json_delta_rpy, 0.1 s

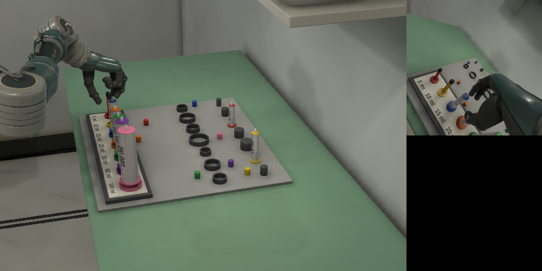R 407 0 142, 8 6 -99, 80 60 11, 31, tips 15 24 124, 24 71 126, 6 70 125, -10 40 66, -21 39 60. Camera 590 -1510 805, 3 89 -46, 100 -4 -2

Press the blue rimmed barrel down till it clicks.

{"arm": {"position": {"x": 13.4, "y": -4.6, "z": 7.2}, "rotation": {"roll": -0.2, "pitch": 0.0, "yaw": 0.0}, "grip": 0.22, "thumb": {"thumb_x": 0.0, "thumb_y": 5.4, "thumb_z": -2.0}, "index": {"index_x": -0.7, "index_y": -3.0, "index_z": -2.1}, "middle": {"middle_x": 0.0, "middle_y": -3.1, "middle_z": -0.7}, "ring": {"ring_x": 0.0, "ring_y": 0.0, "ring_z": -3.1}, "little": {"little_x": 0.0, "little_y": -0.2, "little_z": -2.1}}}
